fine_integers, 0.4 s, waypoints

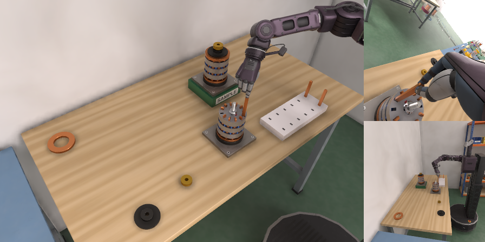R 457 171 240, -4 5 -100, -44 90 6, 0, tips 13 31 104, 14 44 106, 6 38 52, -8 34 48, -18 34 44. Base. Camera -10 799 891, 55 -42 -72, -61 -79 0
45719,17097,23994,7028,-30360,-898,0,1267,3117,10415,1386,4432,10578,563,3773,5240,-818,3430,4763,-1800,3372,4370,0,0,0

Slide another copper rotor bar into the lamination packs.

45716,17034,23512,6966,-30374,-899,0,1517,4533,9907,1682,2901,9937,562,3723,5306,-829,3399,4813,-1768,3376,4372,-2,-7,1
